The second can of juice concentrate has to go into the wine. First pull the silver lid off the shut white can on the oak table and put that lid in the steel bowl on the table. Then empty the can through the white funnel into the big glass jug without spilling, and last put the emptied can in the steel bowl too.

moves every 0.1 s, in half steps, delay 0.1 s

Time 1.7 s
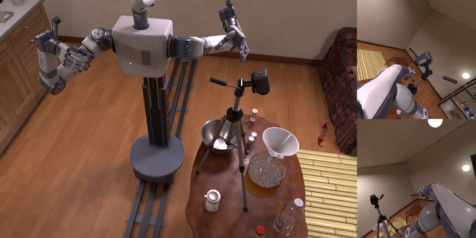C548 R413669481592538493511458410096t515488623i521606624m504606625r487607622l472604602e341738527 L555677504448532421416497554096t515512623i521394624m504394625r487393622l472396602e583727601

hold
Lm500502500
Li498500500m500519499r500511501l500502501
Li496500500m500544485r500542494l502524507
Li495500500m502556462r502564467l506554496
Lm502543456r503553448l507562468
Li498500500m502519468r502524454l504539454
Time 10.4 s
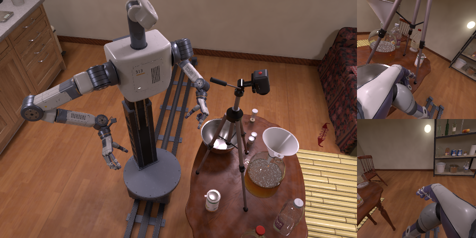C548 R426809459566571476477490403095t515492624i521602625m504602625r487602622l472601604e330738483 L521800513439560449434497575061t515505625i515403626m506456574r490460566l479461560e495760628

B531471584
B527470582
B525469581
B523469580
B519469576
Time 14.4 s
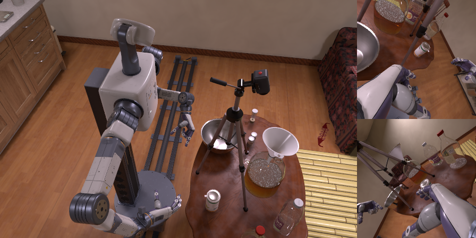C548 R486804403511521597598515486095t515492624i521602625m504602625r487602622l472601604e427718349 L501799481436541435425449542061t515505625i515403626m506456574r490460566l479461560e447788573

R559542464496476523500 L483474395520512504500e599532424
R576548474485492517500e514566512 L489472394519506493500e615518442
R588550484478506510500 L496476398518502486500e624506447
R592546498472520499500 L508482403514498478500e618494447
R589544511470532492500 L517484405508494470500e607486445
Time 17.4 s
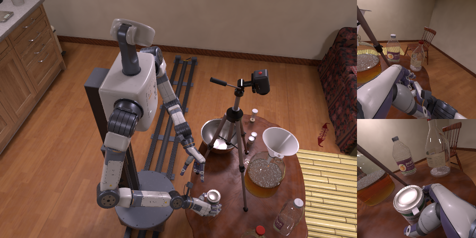C548 R543843415558558557570501428076t515501625i521591625m504592625r488593622l473596607e422785397 L516794422474569433407500536061t515505625i515403626m506456574r490460566l479461560e492793540

Rt500503500i500494500m500495500r500495500
Rt500503500i500494500m500495500r500495500l500490502
Rt500503500i500495500m500495500r500495500l500492501
Rt500503500i500495500m500499500r500495500l500494501
Rt500503500i500495500m500501500r500495500l500496500
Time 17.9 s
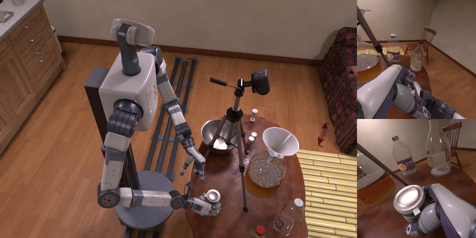C548 R543843416558558557570501428065t515505625i521583625m504586626r488585622l472585609e422786397 L516794422474569433407500536061t515505625i515403626m506456574r490460566l479461560e492793540

Rt500503500i500495500r500495500l500495500
Rt500503500i500501500r500495500l500496500
Rt500506500i500497500m500497500r500499500
Rt501522498i500489499m500493499r500498500
Rt502536493i499481497m500489498r500495499 Li500499499
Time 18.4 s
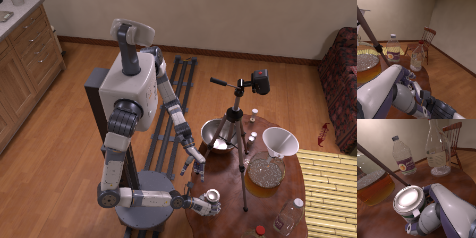C548 R543843416558558557570501428061t515507625i521580625m504586626r488582622l472580609e422786397 L516794422474569433407500536061t515505625i515403626m506456574r490460566l479461560e492793540

R498496499t503540491i499479496m500490498r500494499 L500502500t500492501i500505501m500500499r500500499l500500499
R497490497t503541490i499476495m500488498r500493499l500498500 L500504500t500499500i500498499m501500500r500500501
R491478495i500475495m500487498l500496500 L500508500t500488502i500506501m500500499r500500499
R484464494t502540490 L498510499t500504499i500493498m500500501r500500501l501500500
R471452493500496500500r501493499e471468461 L497512500t500491501i500503501m500500499r500500499l501500499
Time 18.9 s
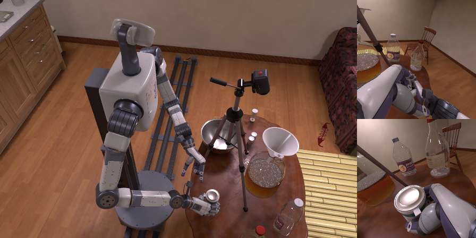C548 R542840415558558557570501428055t516511625i521579625m503582625r487581621l472577609e421785396 L516795422474570433407500536050t515498626i515410628m506456574r490460565l478461559e492793540

R457448494501494498500e460458454 L497512500t501480500i501515501m500500497r500500497l501499498
R442452494501492498500e448452459 L497512500t501466498i501529499l501500497
R430458495500492500500e440448468 L497512500502500501500t501474498i501524499m500500497r500500497
R425466495498490499500e439448478 L499508502t499524498i499478497m500500502r500500502l500500502
R425476498500490497500e440450487 L499504502i499468498r500500502
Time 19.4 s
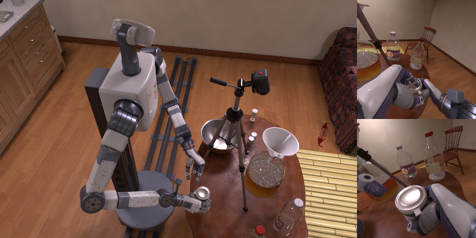C548 R528828413555558560574500432055t516511625i521579625m503582625r487581621l472576609e409774387 L515798422474570433407500536009t516470625i516435627m506456570r490460562l479461556e491793541

R432484499501492498500e449458495 L500502500r500499503
R443490501500494500500 L500502500m500500502r500500502
R460494500500494500500t500540490m501489498
R476496500
R489498501 L500500500
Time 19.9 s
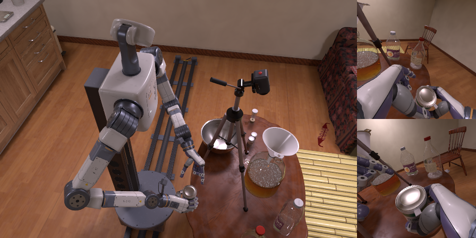C548 R513825413551557564578500437055t516511625i521579625m504582625r487581621l472576609e396764385 L515798422474570433407500536061t515505624i515402626m506456574r490460566l479461559e491793541

hold
hold
hold
L498506496500502500500t500496501i500503501
L496514489500506500500t500488502i500511502m500500498r500499498l500500499
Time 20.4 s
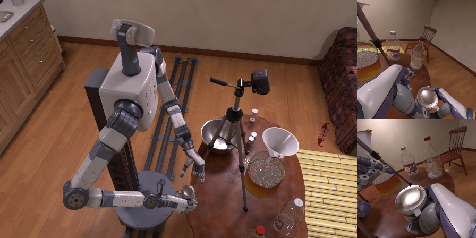C548 R512825413551557564578500438055t515511625i521579625m504582625r487581621l472576609e395763386 L515799422474570433407500536061t515505624i515402626m506456574r490460566l479461559e491793541

L494526479500512500500t500495501i500505501m500500499r500500499l500501500
L493534472503516500500t500488501i500512501m500500497r500499498l500500498
L491536471503516500500t501480500i501519500m500500497r500500497l501500497
L488532474500514500500t501478499i501522499m500500497
R498498499 L490526478500508500500t500513498i500486498m500500503r500500502l500500502e511494488
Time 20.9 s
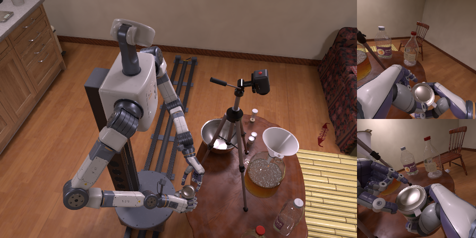C548 R512825413551557564578500438055t515511625i521579625m504582625r487581621l472576609e395763386 L513807416466571438412499547032t515486626i516422628m506456571r490459563l479461557e494792538

L490520484t500513498i499499500
L492516491t499501498i500513498r500500503
L495512493t498501499i500497499
Lt498495500i500486498
Rt505541490 Lt498493500i501514498
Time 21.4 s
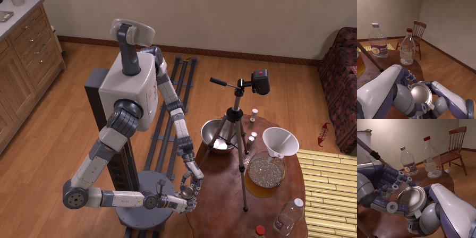C548 R511826413552557564578499437055t512510624i521578625m504582625r487582621l472576609e395763386 L512810412465571439413499549039t517491624i515418627m506456574r490460566l478461559e495791536

L497504500t499481498i503536494m500500497r500500498l501500498
Lt500471494i505548488r500500497
Rt507541490r501493500 Lt501464492i506544486m500500497l501500497
Li506541487m500500497r500500497
Lt501464493m500500497r500500497l500500498
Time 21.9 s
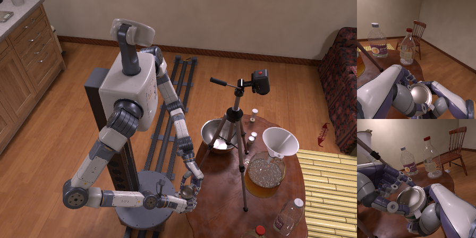C548 R511826413552557564578499438055t512510624i521578625m504582625r488582621l472576609e395763387 L512810412465571439413499549037t517492625i513423626m506456571r490460563l479461557e495791535

Lm500500497l500500498
Lm500500497r500500497l500499498
Rt508541489
Lt500472496i505530493m500500498l500500499
Lt500491500i501511499m500500501r500500501l500501500
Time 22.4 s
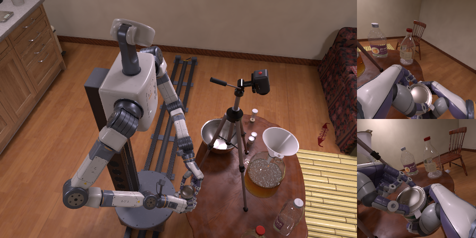C548 R511826413552557564578499438055t513510624i522578625m504582625r488582621l472576609e395763387 L512810412464571439413499549037t517492625i514423626m506456567r490460559l479460554e495791535

Lt500501500i500499500l500501501
Lt500504500i499497500
Lt499506499i499496499
Lt497517499i500483498m500500503r500500502l500500502
Lt496522497i502478497m500500505
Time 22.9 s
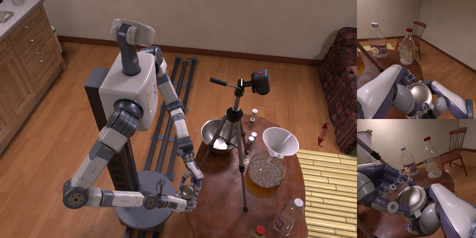C548 R512826413552557564578499438055t515510624i522578625m504582625r488581622l472576609e395763387 L512810412464571439413499549041t519493625i513417626m506456568r490460560l479461555e495791535

Lt495520497i502484499m500500505r500500502l501501502
Lt498502500i501497500r500500502l500500502
Lt500492501i500504501m500500502
Lr500500502l500500502
Lt501494501r500500502
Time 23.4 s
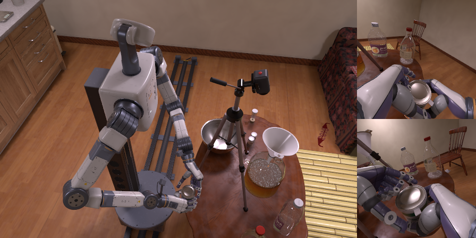C548 R512825413551557564578500438055t518510624i521578626m504581625r488580622l472576609e395763386 L511811412465571439413499549062t515506624i515402625m506456574r491460564l478461558e495791536

Li500501500
hold
Rt501541489m500490498r500494499
hold
hold
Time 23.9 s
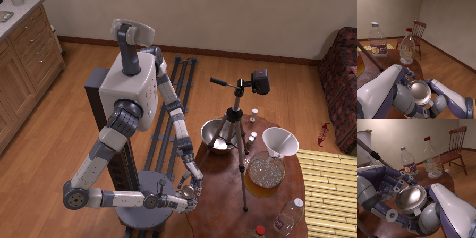C548 R512825413551557564578500438055t518510624i521578626m504581625r488580622l472576609e395763386 L511811412465571439413499549058t516503625i515403625m506456574r491460565l479461559e495791536

hold
Rt500541489 L500502500t499496500i500506500
hold
Lt500496500i500506500
Lt500496500i500506500
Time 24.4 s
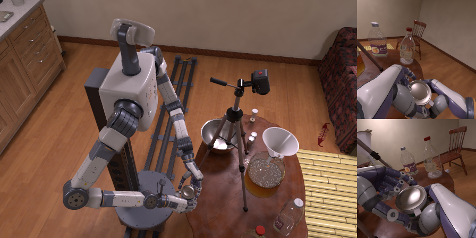C548 R512825413551557564578500438055t517510624i521578626m504581625r487580621l472576609e395763386 L511811412465571439413499549052t515500625i515409625m506456574r491460565l479461559e495791536

Lt500496500i500506500
Lt500496500i500506500
Lt500496500i500501500
Lt500498500i500504500
Rt500540489 Lt500493500i500509500m500500498r499500499l500499499
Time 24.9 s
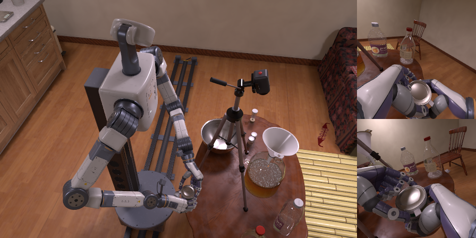C548 R512825413551557564578500438055t516510624i521578626m504581625r487580621l472576609e395763386 L511811412465571439413499549046t515496625i515413625m506456574r491460565l479461559e495791536

Lt500487500i501515500m500500497r500500497l501500497
Lt500486500i501516499m500500497l501499497
Lt501484500i502516499m500500497r500500497
Lm500500497r500500497l501499498
Lm500500497l500500498
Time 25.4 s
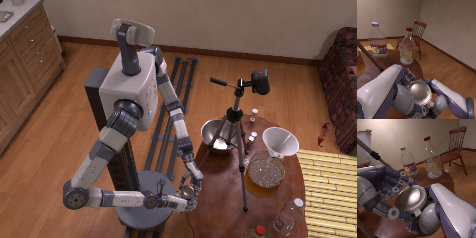C548 R512825413551557564578500437055t516510624i521578626m504581625r487580621l472576609e395763386 L511811412465571439413499549044t515495625i515416625m506456570r490460562l479460556e494791535

Lm500500497r500500497l500500498
hold
Lt500485499m500500497r500499497l500499498
hold
Lm500500497l500499498
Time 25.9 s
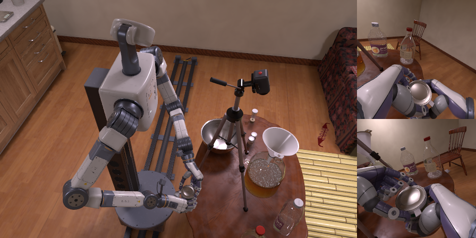C548 R512825413552557564578500437055t516510624i521578626m504581625r487580621l472576609e395763386 L511811412465571439413499549044t515495625i515415625m506456567r490460559l479460553e494791535

Lm500499498r499499499
hold
Lt500481499i501519498m500499499r499499499l500499499
Rt500541490r501494500 Lt501472498i502527496r500498499
R500498500500498500500 Lt501471497i502528495
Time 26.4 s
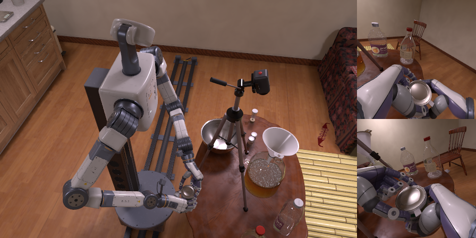C548 R512825413552557564578500437055t516510624i521578626m504581625r487580621l472576609e395763386 L511811412465571439413499549045t515495624i515416625m506455563r490459557l478459551e494791535

Lt501470497i503530495
hold
R500500500
hold
hold
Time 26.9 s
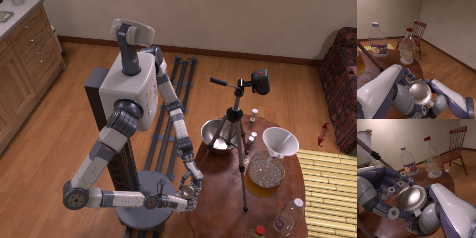C548 R512825413551557564578500438055t516510624i521578626m504581625r488580622l472576609e395762385 L511811412465571439413499549044t515494624i515416625m506455563r490457556l478458551e494791535

L499496502
L500494500
L500488500
L500482500
L498470499
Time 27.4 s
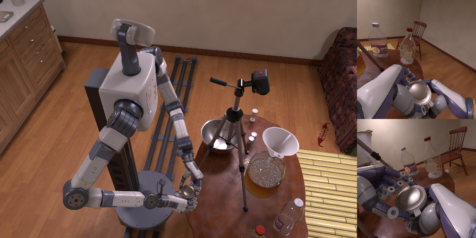C548 R512825413551557564578500438055t516510624i521578626m504581625r488580622l472576609e395763385 L511810412465571439413499549044t514494625i515416625m506455563r490457556l478458551e494791535

L500466500
L500472500
L500478500
L500486500
hold
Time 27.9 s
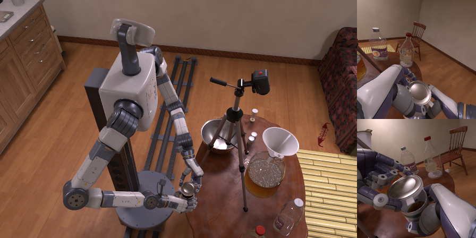C548 R512825413551557564578500438055t514510624i521578626m504582625r488581622l472576609e395762385 L511802412465571439413499549044t514494624i516416625m506455563r490457556l478458551e496791534

hold
Lt503471497
L502500501
L503496508
L506490521502500501500
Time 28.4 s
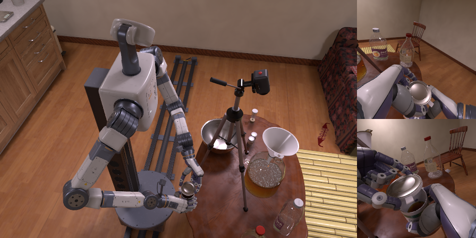C548 R512825413551557564578500438055t514510624i521578626m504582625r488581622l472576609e395762385 L511802412465571439413499549044t514494625i516416625m506455563r490457556l478458551e496791534

R502496501500504500500 L503484540505498504500
R505494504500508500500 L498482557510498506500e514496536
R509492505499512502500 L486486573518496510500e512496540
R515490508499516502500 L476492585525496514500
R520484510500522500500 L470500591528494517500t504471497i502529495
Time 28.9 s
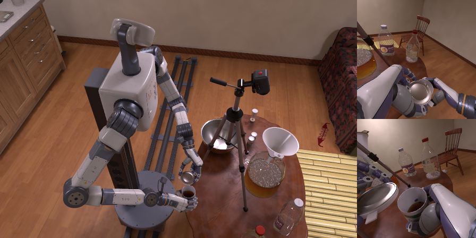C548 R513824414555558560574500433055t514510624i521578626m504582625r488581622l472576609e394764388 L510799427462574445412489546044t515494625i516416625m506455563r490457556l478458551e498790542

R526478512500528500500t503541490i499477494 L469504593531494516500
R533470513499532502500 L474508597532494515500
R541462514499536502500 L482512602533492513500
R548456513499534502500 L498516599533492511500t501470496e510490546
R555448511499534502500 L512516598532492509500e516486549
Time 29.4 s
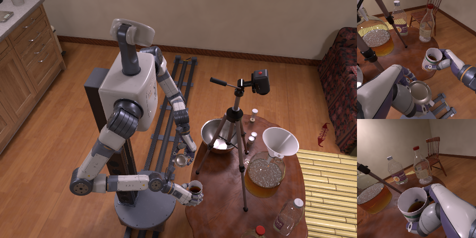C548 R523817416569558543553500415055t514510624i521578625m504582625r488581622l472576609e394775407 L503801453455581463412466534044t517494625i515416625m506455563r490457556l478458551e496790553

R561440506499530502500 L527514596530492505500e517484550
R565434504499526502500e578552542 L539512592527490503500e516482551
R567430500500520500500t504541490r501493499e588544506 L549510583523490499500
R568426493500516500500e598538482 L557508577520492496500t500471497
R567422487499510502500e604530472 L564506572518492495500
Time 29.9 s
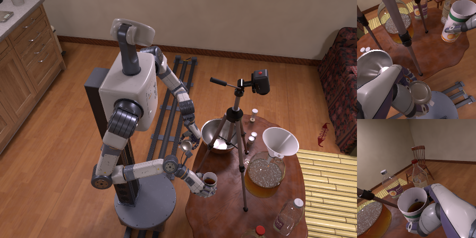C548 R540800416577559525531500405055t514510624i521578625m504582625r488581622l472576609e411789421 L513804477455587479411458517044t517494625i515416625m506455563r490457556l478458551e500786566

R566422483499502502500e604520469 L571504568515492492500
R567422479499494502500e604512458 L575504566512492489500
R564424476499486502500e600500444 L578504563511492488500
R562426472499480502500e593486430 L582506561508490485500
R560430468499474502500 L585510558507490483500
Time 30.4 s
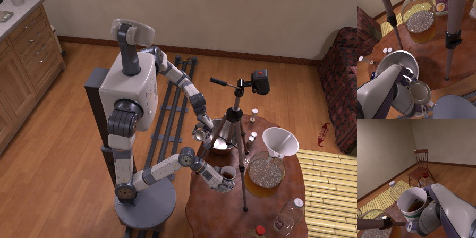C548 R557780412575561527534499406055t515510624i521578625m504582625r488581622l472576609e439794411 L533805496464592486407465505044t515494625i515416625m506455563r490457556l478458551e505778579

R556440467500470503500 L582518556504490480500
R551448470500466503500 L579524553503490479500
R546456472500464500500 L573534551501490474500
R539466473498462499500 L567542548500490473500
R535478475500462500500 L552548538497492473500
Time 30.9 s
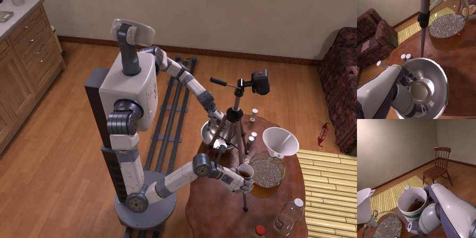C548 R570767405564562545558500418055t515510624i521578625m504582625r488581622l472576609e456784391 L553811509482597487402481496044t515494625i515416625m506455563r490457556l478458551e503772590

R533484478500462500500 L540550530496492475500
R530490481500464500500 L523540520497494482500
R526496486500466500500 L512528511498496487500t500471496
R521500489500472500500 L505514504
R514500491500480500500
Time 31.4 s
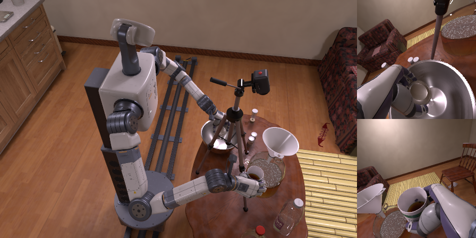C548 R578763400543562565583500445055t515510624i521578625m504582625r488581622l472576609e463773377 L563822516501599484400500491044t515494625i515416625m506455563r490457556l478458551e496772594

R510500495498486499500
R505500497498492499500
hold
R500500500
hold
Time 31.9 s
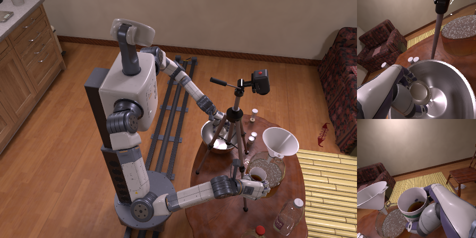C548 R580764399537563569588500453055t515510624i521578625m504582625r488581622l472576609e465770375 L563822516501599484400500491044t514494624i515416625m506455563r490457556l478458551e496773594

hold
L500512500500498500500
L501528498500496500500
L500552497498494499500e491516486
L500572497498494499500t503471497e487520481
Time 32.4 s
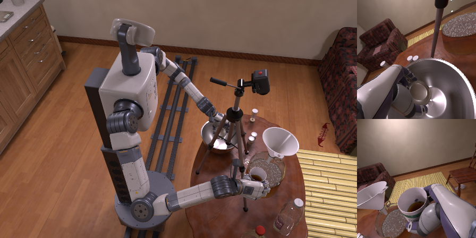C548 R580764399538563568588500452055t515510624i521578625m504582625r488581622l472576609e465770375 L564826515502599484401500489044t514494624i515416625m506455563r490457556l478458551e495774593

L498584499500496500500e486522477
L500582500
L500568500
L499552502
L500538500
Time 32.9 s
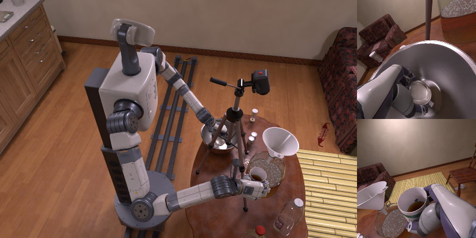C548 R580764399538563568588500452055t515510624i521578625m504582625r488581622l472576609e465770375 L563846515502599484401500486044t515494624i515416625m506455563r490457556l478458551e492779587

Rt504541490 L500528500
L500518500
L499512502
hold
hold
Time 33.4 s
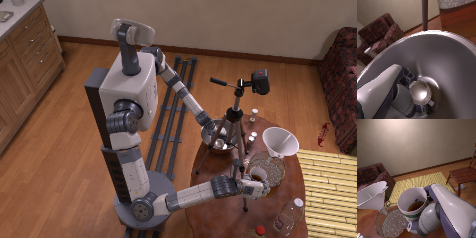C548 R580764399538563568588500452055t516510624i521578625m504581625r488581622l472576609e465770375 L563852515502599484401500486044t515494624i515416625m506455563r490457556l478458551e491781585

hold
Lt501485500i501515499
Lt501500500i500501500
Lt500502500i500498500
Lt500503500i500496500
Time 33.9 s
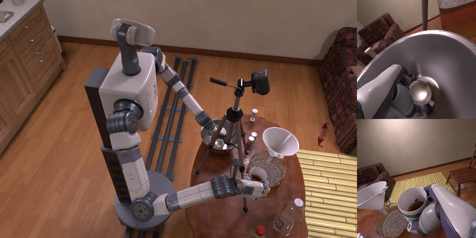C548 R580764399538563568588500452055t516510624i521578625m504581625r488581622l472576609e465770375 L563852515502599484401500486046t515496624i515415625m506455563r490457556l478458551e491781585

Lt499506500i500491500m500501503r500501502l500501501
Lt500506500i500491500m500501506r500500504l501503503
Lt500502500i500495500r500501504l500501504
Lm500500506r500502506l500501503
L500494500m500500505r500502505l500499504
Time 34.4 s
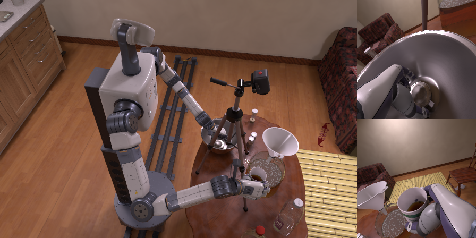C548 R580764399538563568588500452055t516510624i521578625m504581625r488581622l472576609e465770375 L563852515502599484401500486056t515502624i514405625m506456569r490458560l478460554e491781585

L500484500m500500505r500501504l501501505
L500464500
L500442500r500500502e511484521
L500424500e516478525
L502410501498498499500e514476526
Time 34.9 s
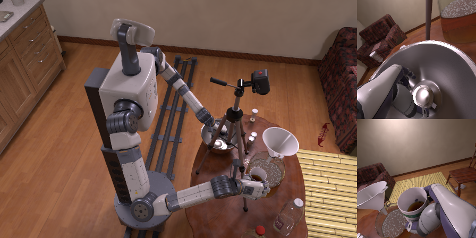C548 R580764399538562568588500452055t516510624i521578625m504581625r488581622l472576609e465770375 L563843515502599484401500486055t515501624i515406625m506456574r490460565l479461559e492779587

L499410502494498498500e510476528
L496420505489498498500
L494436510483496495500
L487450515475494492500
L479462521472492489500
